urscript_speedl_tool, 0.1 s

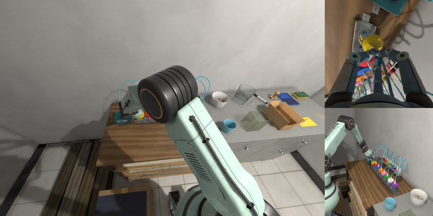R -165 623 493, 2 82 57, 5 -57 82, 5, tips 0 -14 148, 9 2 142, -9 2 142. Base. Head -6 50. Camera 1552, 0 76 64, 100 0 0

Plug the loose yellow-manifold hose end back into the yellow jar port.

speedl(in_tool([-0.006, -0.025, 0.024, 0.00, 0.00, 0.00]), a=5)
rq_move(232)
set_thumb([0.000, 0.002, -0.012])
set_index([0.000, 0.000, 0.000])
set_middle([0.000, 0.000, 0.000])
set_base([0.000, 0.000, 0.00])
set_head([0.00, 0.00])
